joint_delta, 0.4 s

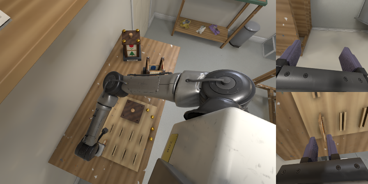R joints 62 -2 -108 85 62 -73 -2, 364 113 129, 0 0 -100, -99 -12 0, 24. L joints 77 101 -104 122 77 -66 23, 280 518 287, 0 0 -100, 0 100 0, 94. Torso joints 618. Base. Head -62 68. Camera 186 -50 861, 17 -33 -93, -89 -46 0

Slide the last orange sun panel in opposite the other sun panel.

R465489484442480533471500 B500500500
